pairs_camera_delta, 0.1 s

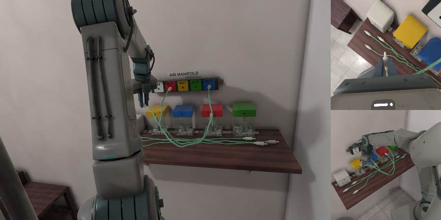R -95 -27 853, -2 83 56, 88 -26 41, 13. Camera 459, -12 -94 -33

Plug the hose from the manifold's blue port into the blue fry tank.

position x=+36 y=-34 z=-24 rotation rx=+1.2 ry=+9.1 rz=+2.5 grip=-13
